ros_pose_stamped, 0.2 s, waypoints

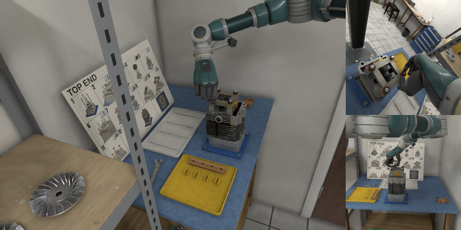R 537 -183 999, -3 5 -100, -44 90 6, 7, tips 18 31 106, 18 63 108, 6 44 74, -10 40 66, -21 39 59. Base. Camera 307 493 1443, 41 -72 -57, -90 -43 -10
pose: {position: {x: 0.5366, y: -0.1830, z: 0.9991}, orientation: {x: 0.227, y: -0.973, z: -0.028, w: 0.011}}
gripper: {position: 0.0070}
thumb: {thumb_x: 0.0178, thumb_y: 0.0312, thumb_z: 0.1065}
index: {index_x: 0.0177, index_y: 0.0627, index_z: 0.1082}
middle: {middle_x: 0.0059, middle_y: 0.0435, middle_z: 0.0738}
ring: {ring_x: -0.0096, ring_y: 0.0401, ring_z: 0.0661}
little: {little_x: -0.0210, little_y: 0.0393, little_z: 0.0592}
base: {forward: 0.0000, left: 0.0000, turn_left: 0.000}

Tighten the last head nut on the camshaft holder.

pose: {position: {x: 0.5331, y: -0.1827, z: 1.0007}, orientation: {x: 0.620, y: -0.784, z: -0.021, w: 0.022}}
gripper: {position: 0.0076}
thumb: {thumb_x: 0.0179, thumb_y: 0.0299, thumb_z: 0.1070}
index: {index_x: 0.0174, index_y: 0.0624, index_z: 0.1080}
middle: {middle_x: 0.0058, middle_y: 0.0436, middle_z: 0.0735}
ring: {ring_x: -0.0097, ring_y: 0.0401, ring_z: 0.0654}
little: {little_x: -0.0216, little_y: 0.0394, little_z: 0.0583}
base: {forward: -0.0001, left: 0.0000, turn_left: -0.001}
